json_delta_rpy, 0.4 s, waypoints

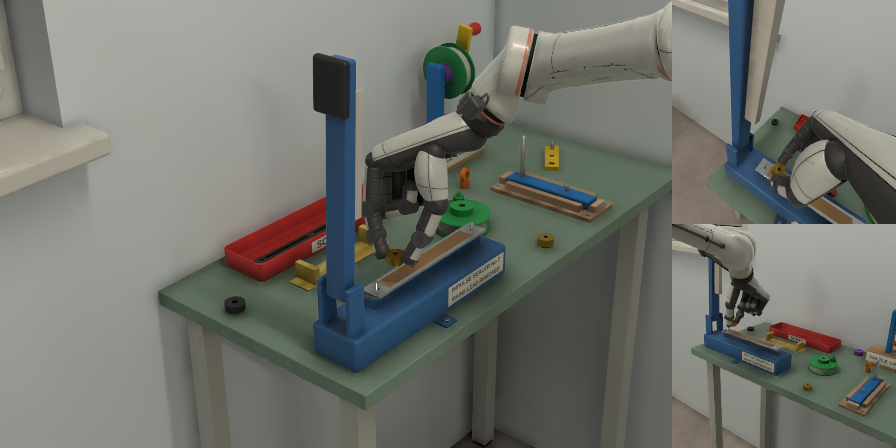R 527 -162 122, 2 33 -94, 99 -12 -1, 10, tips 21 43 176, 22 85 178, 10 64 90, -15 61 80, -31 60 73. Camera 23 1018 831, 40 -79 -46, -90 -43 -4

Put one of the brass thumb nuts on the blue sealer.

{"arm": {"position": {"x": 13.9, "y": 27.3, "z": -3.9}, "rotation": {"roll": 0.4, "pitch": -0.5, "yaw": -0.1}, "grip": 0.00, "thumb": {"thumb_x": 1.0, "thumb_y": 6.0, "thumb_z": -1.0}, "index": {"index_x": 1.0, "index_y": -6.0, "index_z": -1.0}, "middle": {"middle_x": -0.1, "middle_y": 0.0, "middle_z": -0.2}, "ring": {"ring_x": -0.3, "ring_y": 0.5, "ring_z": -0.3}, "little": {"little_x": 0.7, "little_y": -0.3, "little_z": 0.7}}}
